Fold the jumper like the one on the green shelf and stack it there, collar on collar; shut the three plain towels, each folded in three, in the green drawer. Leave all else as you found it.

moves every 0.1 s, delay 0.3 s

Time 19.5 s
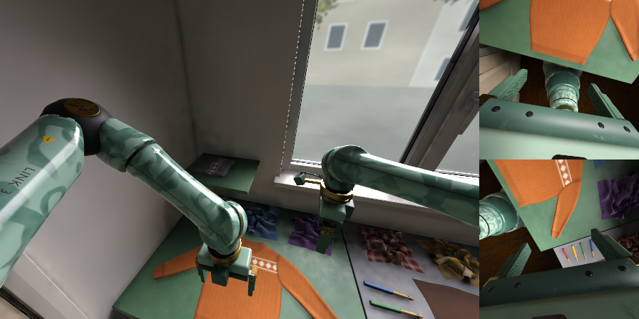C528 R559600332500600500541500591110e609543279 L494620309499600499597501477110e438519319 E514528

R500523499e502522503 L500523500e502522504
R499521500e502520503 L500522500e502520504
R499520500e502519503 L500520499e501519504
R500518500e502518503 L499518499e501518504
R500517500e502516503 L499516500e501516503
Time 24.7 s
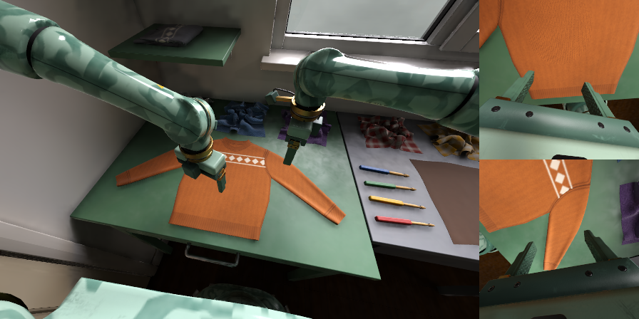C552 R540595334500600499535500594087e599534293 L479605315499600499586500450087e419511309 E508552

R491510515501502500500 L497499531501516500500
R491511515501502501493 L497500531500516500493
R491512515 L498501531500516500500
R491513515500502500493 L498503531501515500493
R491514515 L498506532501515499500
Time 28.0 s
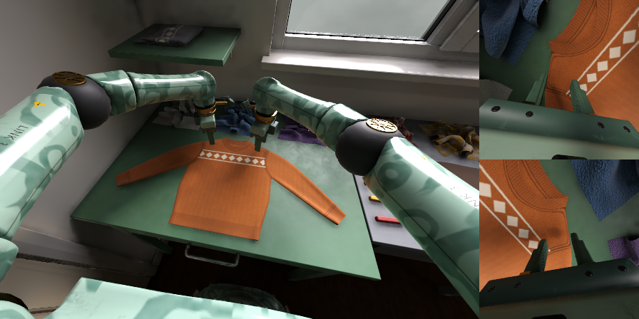C552 R523621363500600499548501588042e556553300 L474622372500600500517500401041e433543317 E508552

R499504500 L500503500
hold
hold
hold
L500500500
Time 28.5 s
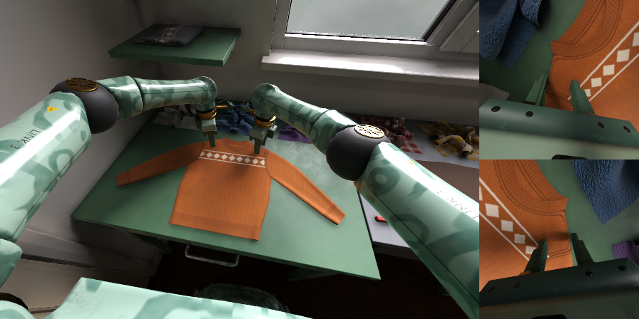C552 R523625363500600500549500587042e553555299 L474625372500600499518499402041e436545317 E508552

R500500499 L500501500
R500502499 L500502499
R501503500 L500503499
R500502500 L500503499
R500502499 L500503499
R500502499 L500502499
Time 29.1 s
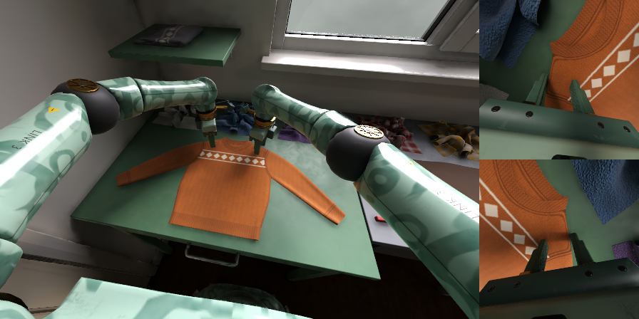C552 R523626363500600500549500587042e553555299 L474626372500600500518500402041e436545317 E508552

R500503499 L500502500
R500503499 L500503500
R500503500 L500503499
R500503500 L500503499
hold
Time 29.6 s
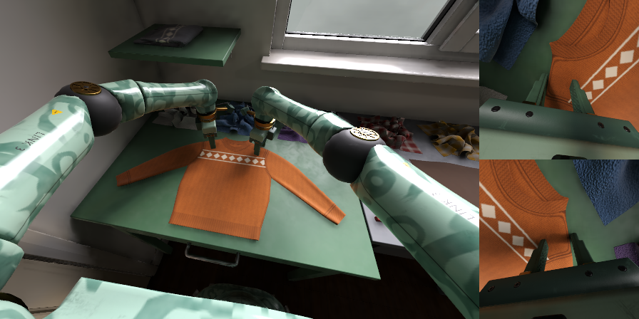C552 R523627363500600500549500587042e551556298 L474628373500600500518500402042e436547317 E508552

L500503500
hold
hold
R500503500500500500495 L500503500500500500496
hold
R501502500
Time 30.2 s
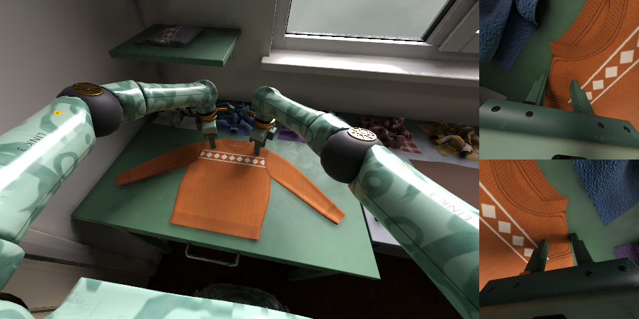C552 R523627363500600500549500587042e550556298 L474628373500600499518499402041e437547317 E508552

hold
R500502500500500499496 L500503500501500500496
R500503500 L499502500
hold
R501502500501500500500
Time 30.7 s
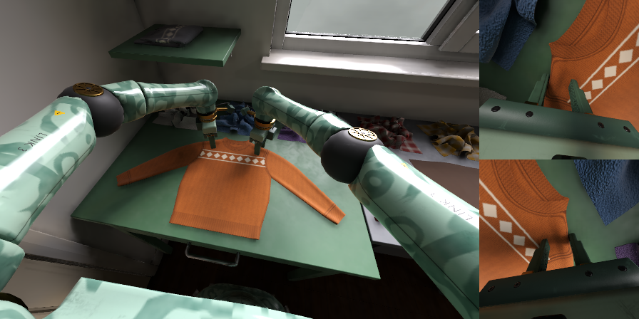C552 R523627363499600500549501587033e550556299 L474628373500600499518499402034e437547317 E508552

R501502500501500500496 L499503500500500500496
hold
R500503501 L499503501501500501497
hold
R501502501500500500496 L499503501500499500497
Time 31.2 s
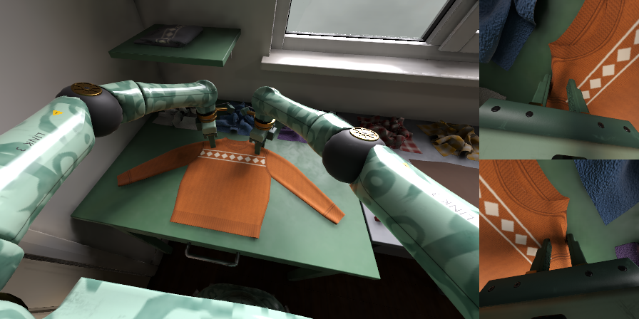C552 R523627363499600500549500587029e551556299 L474628372501600499518499402030e436547317 E508552

hold
R501503501500500499497
hold
R501503500501500499497 L499502500501500501496
L499503500
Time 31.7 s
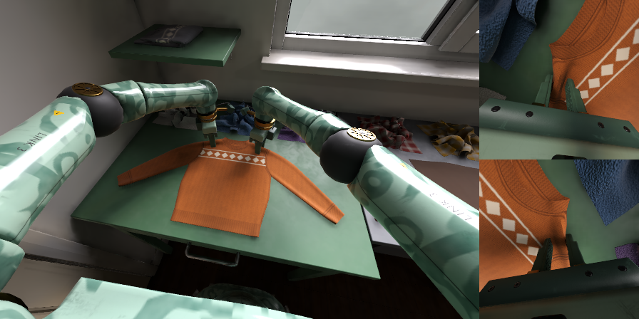C552 R523627363499600499549501587023e550556298 L474628373500600499518499402024e437547317 E508552

R501502500 L499503501
hold
R501503501500500500497 L499503501500500500496
hold
R501503500500500500497
